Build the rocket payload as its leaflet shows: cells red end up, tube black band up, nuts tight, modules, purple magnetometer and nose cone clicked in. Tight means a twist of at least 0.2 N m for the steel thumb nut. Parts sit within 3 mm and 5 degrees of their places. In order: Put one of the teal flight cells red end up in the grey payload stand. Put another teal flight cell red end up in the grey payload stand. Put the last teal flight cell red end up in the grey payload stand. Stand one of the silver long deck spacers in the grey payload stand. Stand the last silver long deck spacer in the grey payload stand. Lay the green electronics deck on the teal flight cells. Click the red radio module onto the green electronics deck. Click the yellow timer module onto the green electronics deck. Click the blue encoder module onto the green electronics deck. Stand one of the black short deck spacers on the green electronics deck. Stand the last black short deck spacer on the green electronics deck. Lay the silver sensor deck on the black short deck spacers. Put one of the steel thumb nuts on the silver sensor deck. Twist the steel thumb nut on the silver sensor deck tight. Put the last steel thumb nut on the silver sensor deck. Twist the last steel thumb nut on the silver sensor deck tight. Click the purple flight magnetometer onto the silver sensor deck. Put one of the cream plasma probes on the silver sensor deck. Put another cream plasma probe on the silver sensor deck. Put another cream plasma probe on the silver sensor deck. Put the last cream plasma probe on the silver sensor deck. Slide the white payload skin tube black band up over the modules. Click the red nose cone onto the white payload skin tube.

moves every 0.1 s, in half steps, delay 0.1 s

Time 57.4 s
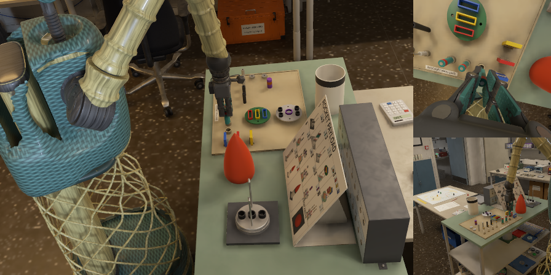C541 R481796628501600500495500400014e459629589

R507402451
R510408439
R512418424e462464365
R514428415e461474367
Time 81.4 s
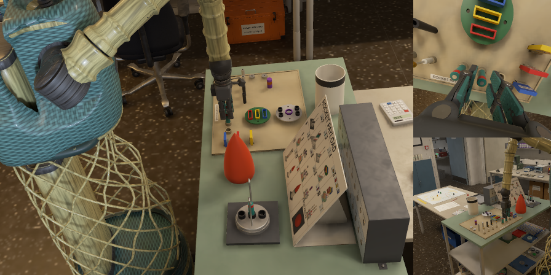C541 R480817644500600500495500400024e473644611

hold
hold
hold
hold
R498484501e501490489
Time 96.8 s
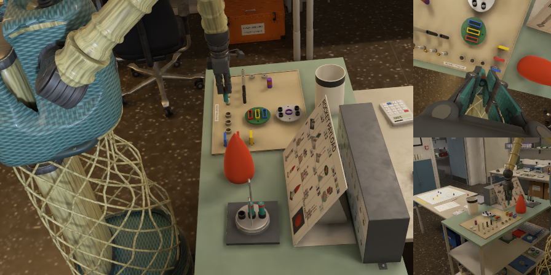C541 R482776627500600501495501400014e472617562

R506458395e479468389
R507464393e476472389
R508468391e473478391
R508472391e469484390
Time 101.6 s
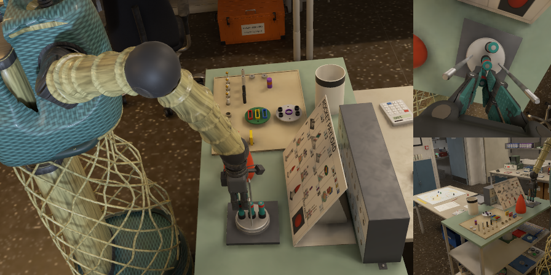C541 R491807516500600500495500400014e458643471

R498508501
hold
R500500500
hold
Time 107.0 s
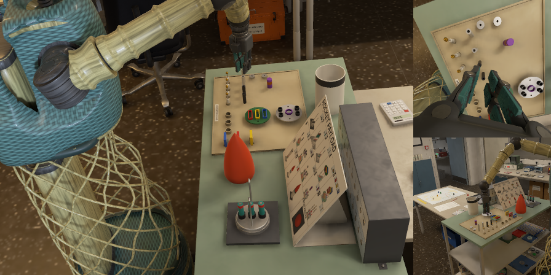C541 R500796692499600499585500447021e489669598

R506542569502490499500
R505536545502492499500
R503526520
R502516506502498499500
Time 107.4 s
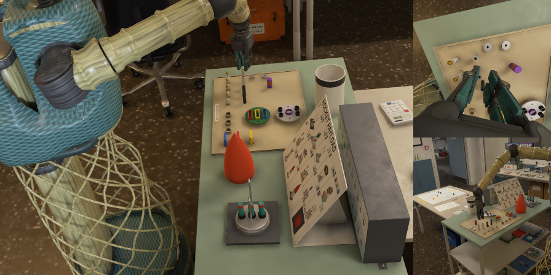C541 R501804705499600499589500454021e487679608

R501508502
hold
hold
R502500499
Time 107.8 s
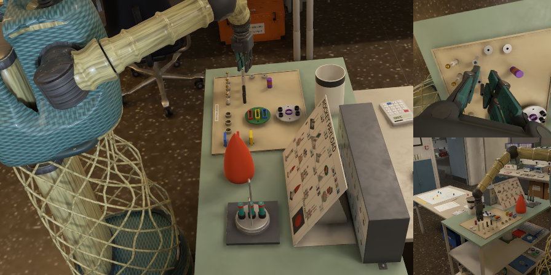C541 R501806706500600500589500454021e487680608

hold
R500500500
hold
hold
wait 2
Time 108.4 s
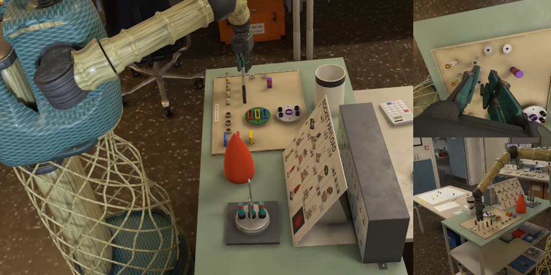C541 R501806706500600500589500454021e487680608

hold
R494506489500500500503
R487516480
R487530477
R489542483
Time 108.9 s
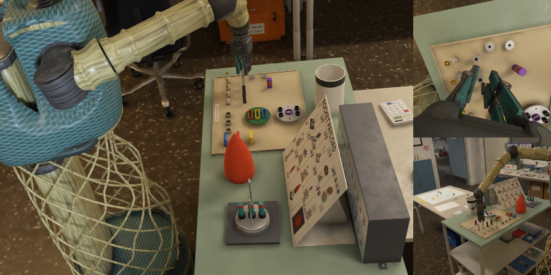C541 R499810702500600500589500455024e487680607

R495540491e502524503
R498528497e502522503
R499516498502498499500e503514500
R500508500
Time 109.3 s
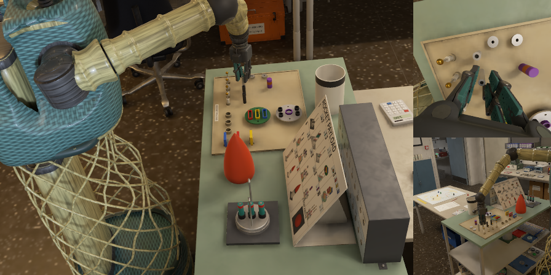C541 R498817701500600500589500455024e488684607

R500504500500500500500
hold
hold
hold
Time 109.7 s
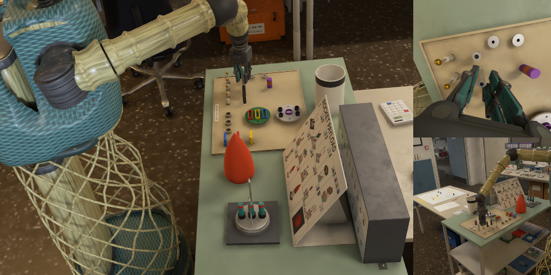C541 R499817701500600500589500455024e488684607

R497498500500500500476
hold
R500500500
hold
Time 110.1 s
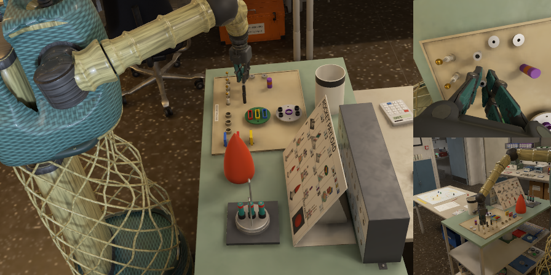C541 R498817701500600500589500455007e488684608

hold
hold
hold
R500486500
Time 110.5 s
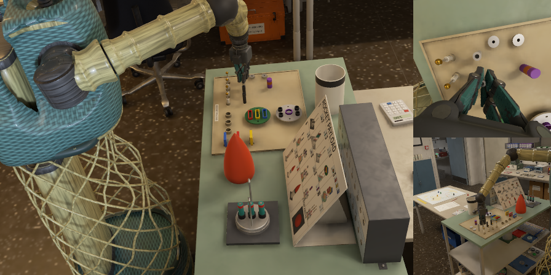C541 R498817701500600500589500455007e488684607

R500468500
R501448494
R499436483500498500500e505452473
R499430457500496500500e510440451
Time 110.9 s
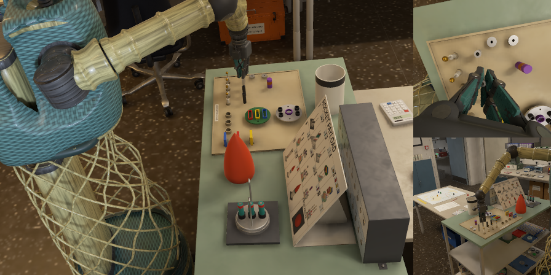C541 R498807700500600500589500455007e488676604

R500432429500494500500e513434433
R502438412500494500500e514430418
R501446405498494501500e511438414
R499452402498494501500e509442411
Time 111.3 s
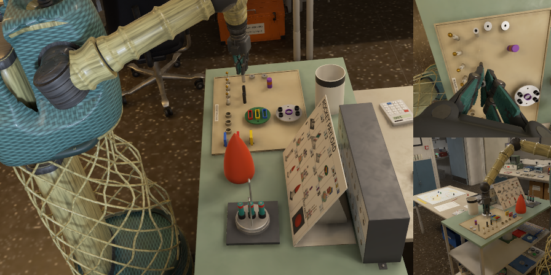C541 R499794682501600501591499459007e490661588

R499454402498494501500e505446409
R501456398500494503500
R499460396498494504500
R499464396498492501500e497458406
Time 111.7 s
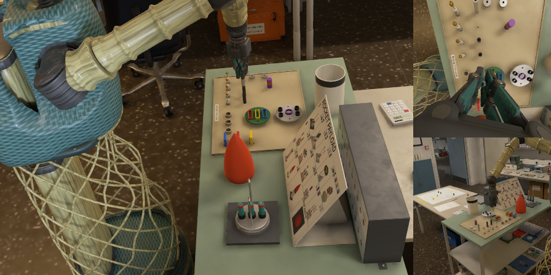C541 R499784661501600501593500464007e491649568

R501466398498492501500e494464403
R501466395498492501500e490466401
R501468395498492501500e486468402
R501468395498494501500e481470398
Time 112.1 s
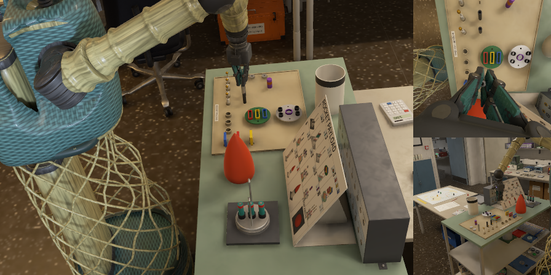C541 R499777638501600501595500469007e488641547

R499470396498494501500e478476398
R500472393498492501500e474478396
R500472393498492501500e470482394
R500474393498492501500e465486395
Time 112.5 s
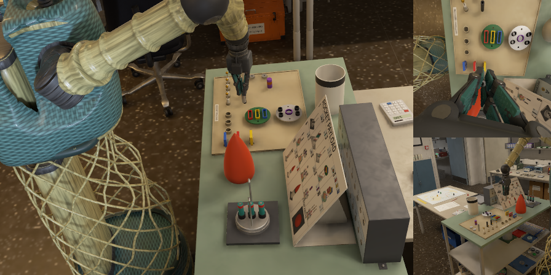C541 R499771615500600501597500475007e482636523

R501476395498492501500e461490396
R501478395497492500500e457494394
R500478393497492500500e452498395
R501480392498492501500e447500394
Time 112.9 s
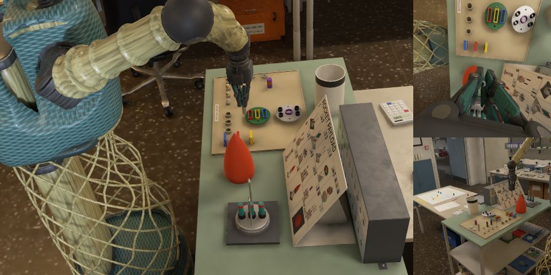C541 R499765592501600500598499480007e473635500

R501482392498494501500e442504395
R500484390498494501500e438510396
R501486392498492501500e435516398
R501488392497492500500e431520404
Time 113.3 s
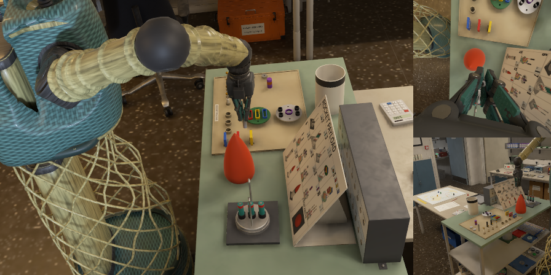C541 R499762569500600501599500486007e459637477

R501490392497494500500e428526406
R501494392498494501500e426530410
R500500390498494501500e425536414
R501510392497494500500e427546417
